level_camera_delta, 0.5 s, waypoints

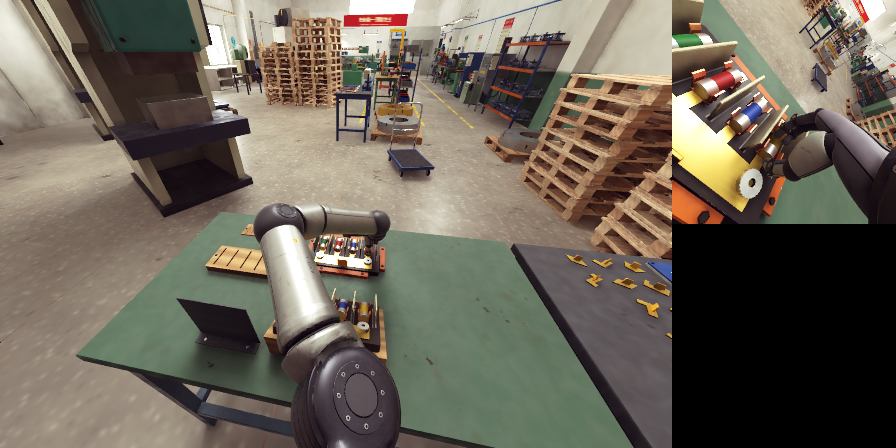R 117 553 575, -1 100 -5, 18 5 98, 30, tips 13 17 104, 21 59 104, 5 60 104, -8 33 55. Base. Head -80 38. Camera 1458, 0 61 79, 100 0 0

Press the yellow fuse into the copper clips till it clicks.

R501490498496500501504t500500500i498506502m502503503r500500500 B500500500
